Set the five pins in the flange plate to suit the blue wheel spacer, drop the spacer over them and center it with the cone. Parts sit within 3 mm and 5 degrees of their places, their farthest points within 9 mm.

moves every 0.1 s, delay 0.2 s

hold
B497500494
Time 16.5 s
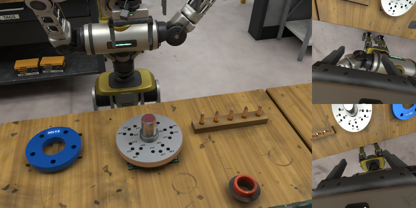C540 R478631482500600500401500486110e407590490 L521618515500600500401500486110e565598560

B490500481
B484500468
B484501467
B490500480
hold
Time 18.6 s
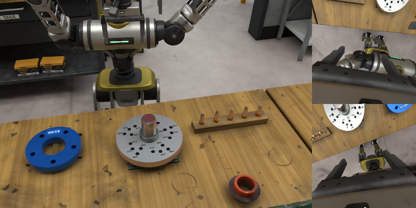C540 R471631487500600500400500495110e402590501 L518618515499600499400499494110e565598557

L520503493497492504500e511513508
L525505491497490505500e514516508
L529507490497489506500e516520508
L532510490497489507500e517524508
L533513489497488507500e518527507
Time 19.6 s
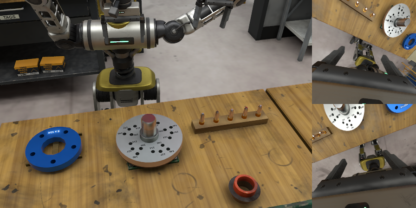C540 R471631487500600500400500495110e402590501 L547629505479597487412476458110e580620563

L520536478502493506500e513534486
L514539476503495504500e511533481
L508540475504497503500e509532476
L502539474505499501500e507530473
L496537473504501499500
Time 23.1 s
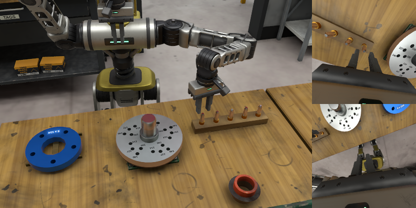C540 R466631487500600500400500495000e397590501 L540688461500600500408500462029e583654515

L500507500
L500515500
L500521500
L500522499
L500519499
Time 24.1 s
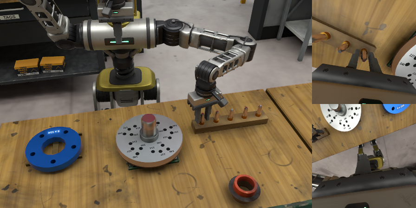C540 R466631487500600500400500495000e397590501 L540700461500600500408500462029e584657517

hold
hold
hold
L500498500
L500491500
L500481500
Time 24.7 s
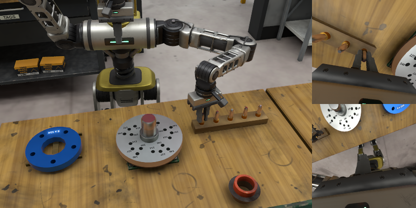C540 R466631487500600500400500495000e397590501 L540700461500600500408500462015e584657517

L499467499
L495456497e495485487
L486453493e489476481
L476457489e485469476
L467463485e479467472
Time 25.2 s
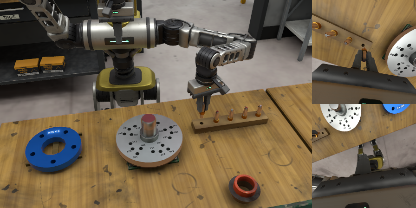C540 R466631487500600500400500495000e397590501 L539683460500600500408500462015e583653514

L461469482e474463472
L458475480e470463474
L456479479e467464477
L455482479e463472476
L454485478e460481475
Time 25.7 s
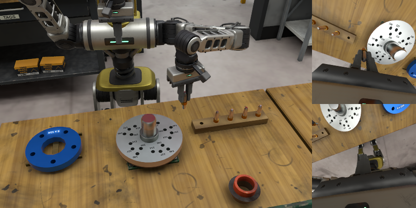C540 R466631487500600500400500495000e397590501 L519666450501600500408501462015e571634499

L453490477
L453494477
L453501478
L454510479
L460523481
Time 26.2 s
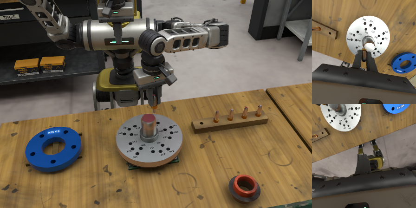C540 R466631487500600500400500495000e397590501 L494660438501600500408501462015e548624485

L468535484
L479542490
L489542494
L496532498
L499520500
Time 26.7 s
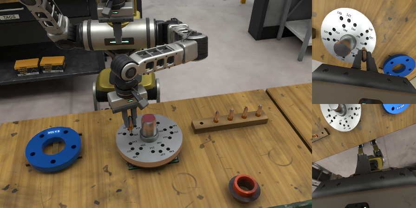C540 R466631487500600500400500495000e397590501 L476676430501600500408501462015e530630476

L500511500
L500506500
L500502500
hold
L500500500
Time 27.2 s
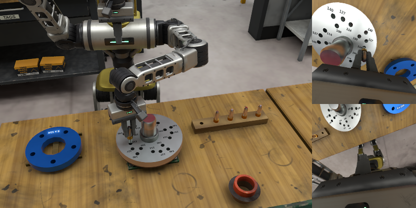C540 R466631487500600500400500495000e397590501 L475685429500600500408500462015e531635475

hold
L500501500
L500504500
L500508499
L500511499
L500511500e501501500
L500513500
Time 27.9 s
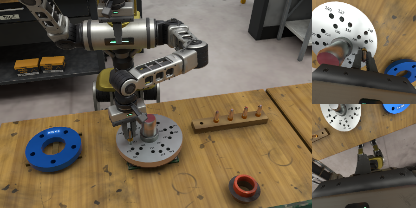C540 R466631487500600500400500495000e397590501 L475687429500600500408500462015e531636475

L500517500
L500519500
L500520500
L500517500
hold
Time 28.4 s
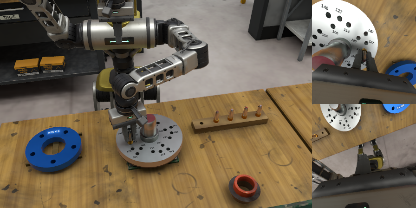C540 R466631487500600500400500495000e397590501 L475690429500600499408500462015e531637475

hold
hold
L500513500
L500516500
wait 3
L500508500
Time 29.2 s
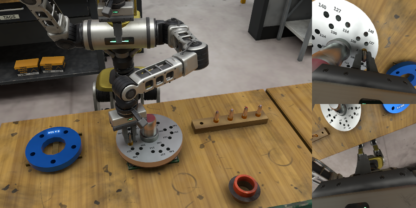C540 R466631487500600500400500495000e397590501 L475692429500600499408500461015e531638474

L500501500501500500510
L500500500501500500508
hold
hold
L500498500
L500491500
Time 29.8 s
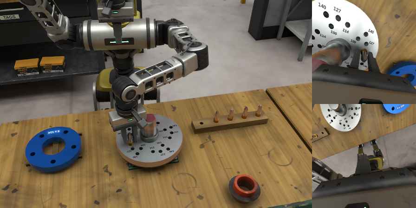C540 R466631487500600500400500495000e397590501 L475692429500600500408500461023e531638474

L500482500
L500470500
L501462501
L505463502
L512470505
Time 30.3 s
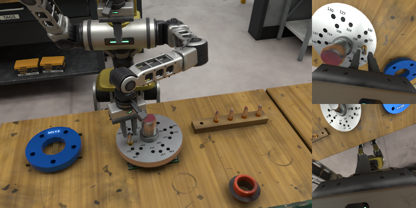C540 R466631487500600500400500495000e397590501 L475682429500600500408500461023e530635475

L527481511
L539490517500500500507
L546498519
L547503520
L547506520e544504523
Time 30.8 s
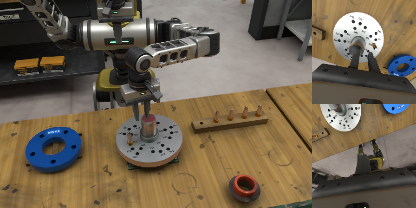C540 R466631487500600500400500495000e397590501 L489670435500600500408500462030e540629480

L547507520e541505525
L546509520e539509527
L546510520e536510529
L546511520
L546511519
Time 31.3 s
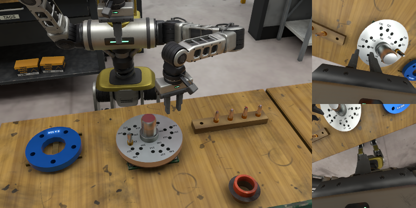C540 R466631487500600500400500495000e397590501 L514674446500600499408500462030e564632493

L546511519
L546512519
L546513520
L544514519
L536514515
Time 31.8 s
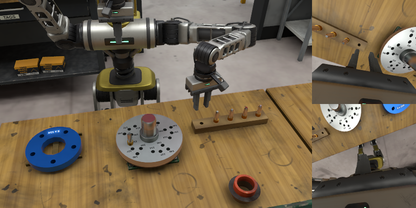C540 R466631487500600500400500495000e397590501 L539680457500600500408500462030e581639512

L526514511
L514512506
L505509502
L501505500
hold
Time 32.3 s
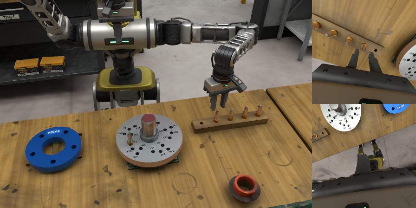C540 R466631487500600500400500495000e397590501 L554687464500600500408500462030e587646526

hold
hold
L500507500
L500514500
L501520500
L501522499
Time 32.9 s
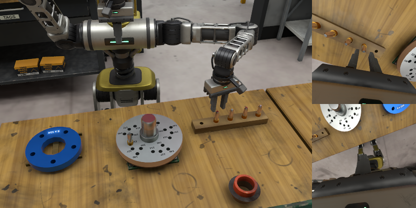C540 R466631487500600500400500495000e397590501 L554689464500600500408500461030e587646527

L500519499
L500514500
L500507500
hold
hold
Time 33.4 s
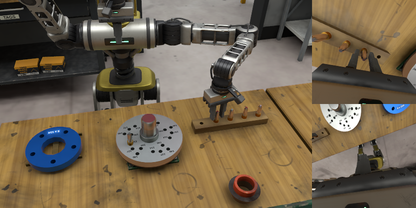C540 R466631487500600500400500495000e397590501 L554699463500600500408500462030e588649527

L500500500500500500471
hold
hold
hold
L500495500
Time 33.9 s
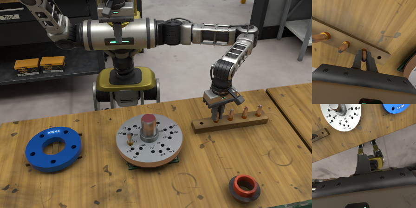C540 R466631487500600500400500495000e397590501 L554700463500600500408500462015e588649527

L500487500e499494499
L499479500e499491499
L499476500
L493478499
L481483496
L467488494
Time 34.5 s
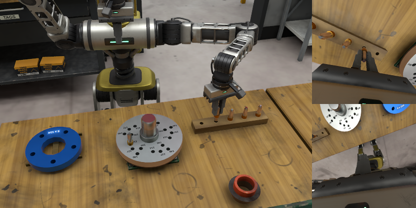C540 R466631487500600500400500495000e397590501 L554692464500600500408500461015e587646527

L456491493
L450492492
L448493491
L447494491e476487464
L447495491e473484466
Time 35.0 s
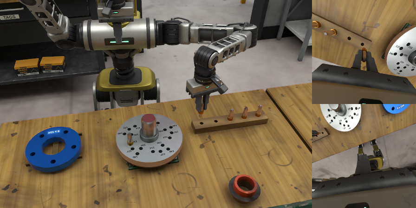C540 R466631487500600500400500495000e397590501 L536685460501600500408501462015e582641514

L448495492
L448496492
L448497491
L448497491
L450498492
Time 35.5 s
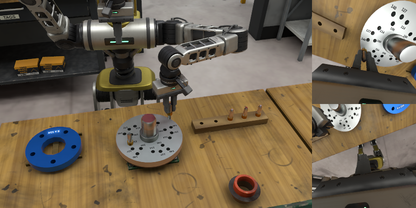C540 R466631487500600500400500495000e397590501 L507682455501600500408501461015e566634494

L453501492
L462503494e468496485
L477506496
L490506498
L497506500
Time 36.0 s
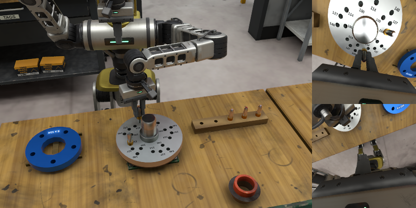C540 R466631487500600500400500495000e397590501 L481682450501600500408501462015e546632481

hold
L500501500
hold
hold
L500506500
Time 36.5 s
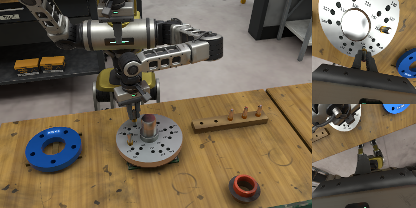C540 R466631487500600500400500495000e397590501 L478685450500600500408500461015e544633480

L500511500
L500513500
L500513500
L500516500
L500518500
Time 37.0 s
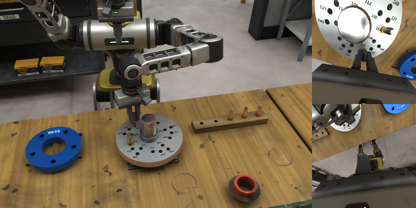C540 R466631487500600500400500495000e397590501 L478688450500600499408500461015e544634479

L500519500
L500519500
hold
hold
hold
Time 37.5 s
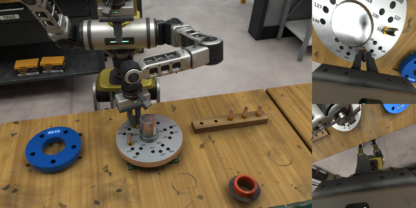C540 R466631487500600500400500495000e397590501 L478692450500600499408500461015e544636479

L500508500
L500501500501500500510
L500500500501500500508
hold
L500499501
L500498501
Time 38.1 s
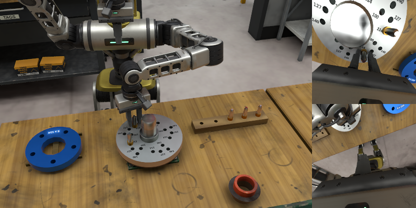C540 R466631486500600500400500495000e397590501 L478692450500600500408500461023e544636479

L500491500
L500483500
L500476500
L501475500
L509481501
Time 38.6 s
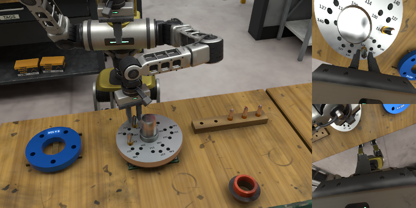C540 R466631487500600500400500495000e397590501 L478687450500600500408500461023e544635479

L519489503e515493509
L534494506
L545497508500500500507
L550499508
L551501508
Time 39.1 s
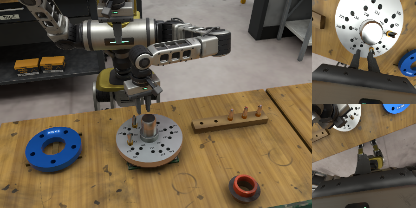C540 R466631487500600500400500495000e397590501 L489679452500600500408500461026e551631484

L552502509
L552502509e534507532
L552503509e530507533
L551503509
L551504509
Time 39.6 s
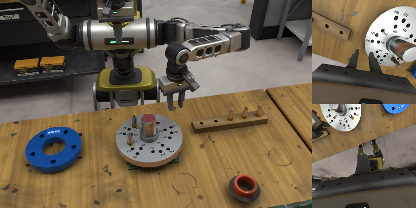C540 R466631487500600500400500495000e397590501 L517680457500600500408499461030e572635500

L551504509
L551504509
L552504508
L551506508
L549507508
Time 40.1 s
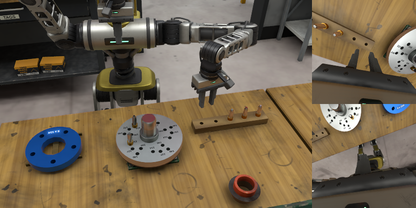C540 R466631487500600500400500495000e397590501 L545682462500600500408500461030e584642519

L542508507
L531509505
L517510503
L506509501
L501505500
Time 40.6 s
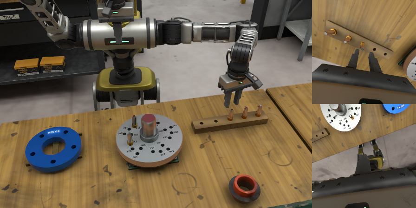C540 R466631487500600500400500495000e397590501 L567686466500600500408500461030e589648533

hold
hold
L499507499
L500515499
L501521500
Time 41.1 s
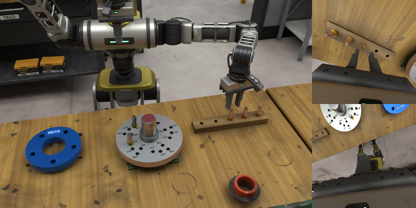C540 R466631487500600500400500495000e397590501 L568688466500600500408500461030e589648534

L501523500
L500519500
L500513500
hold
L500502500
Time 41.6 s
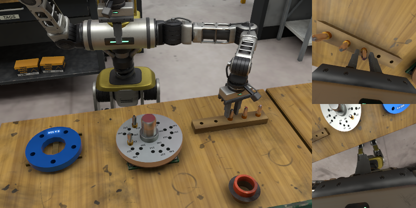C540 R466631487500600500400500495000e397590501 L568699466500600500408500461030e589650535

hold
L500500500500500500470
hold
hold
hold
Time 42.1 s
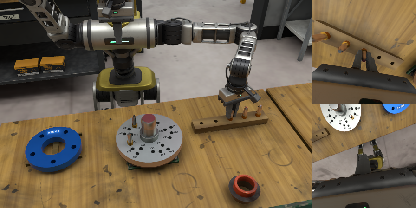C540 R466631487500600500400500495000e397590501 L568700466500600500408500461015e589650535

L500495500
L500487500
L500480499
L500476499
L494478497e498493494
L484484491e496489485
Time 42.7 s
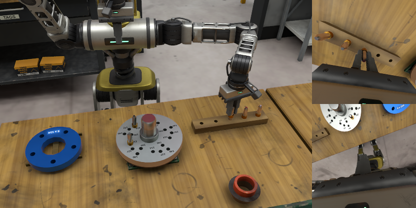C540 R466631487500600500400500495000e397590501 L568695466500600500408500461015e589650534

L473489484
L463491477
L457492474
L456493473
L455494473
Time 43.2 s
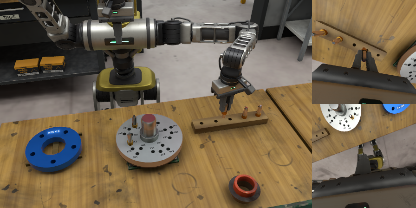C540 R466631487500600500400500495000e397590501 L557686459500600500408500461015e586644524

L455496473
L456496473
L456496473
L455496473e467491466
L455496473e464491468
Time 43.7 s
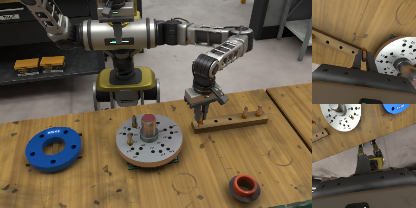C540 R466631487500600500400500495000e397590501 L533683444500600500408500461015e574639502

L455497472e461493470
L456498473e458495472
L457499474
L460501475
L468504481
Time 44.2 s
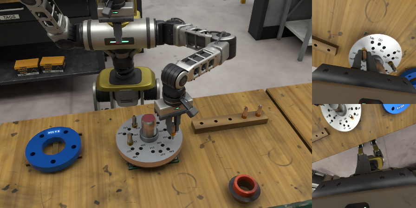C540 R466631487500600500400500495000e397590501 L509682429500600501408500461015e554635484

L481506488
L492506494
L498505498
L500504500
hold
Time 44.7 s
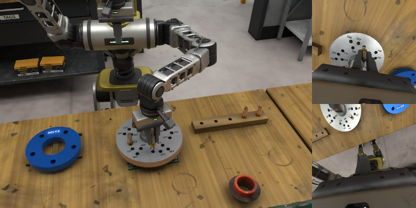C540 R466631487500600500400500495000e397590501 L494684420500600500408500461015e538636477

hold
hold
L501505500
L501510501
L500513501
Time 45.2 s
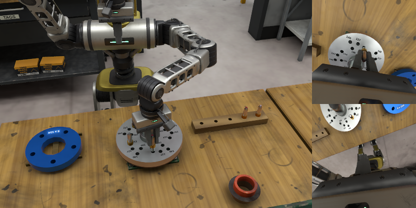C540 R466631487500600500400500495000e397590501 L494685420500600500408500461015e538637477

L500513500
L500516500
L500519500
L500522500
L500521500
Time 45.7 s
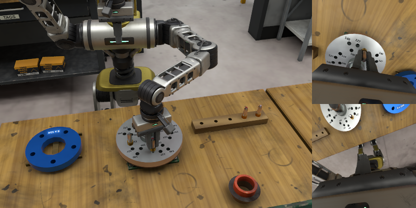C540 R466631487500600500400500495000e397590501 L494690420500600499408500461015e539639476

L500516500
hold
hold
L500508500
L500501500501501499510
L500500500501501499508
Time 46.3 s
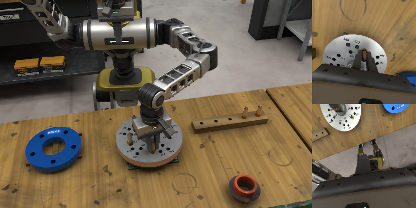C540 R466631487500600500400500495000e397590501 L494692420500600499408499461015e539641476

hold
L500499501
L500498500
L501491500
L500483500
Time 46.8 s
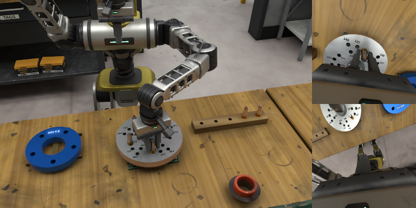C540 R466631487500600500400500495000e397590501 L494692420501600500408501462023e539640476

L500477500
L501475501
L507480504
L515488508
L528494515
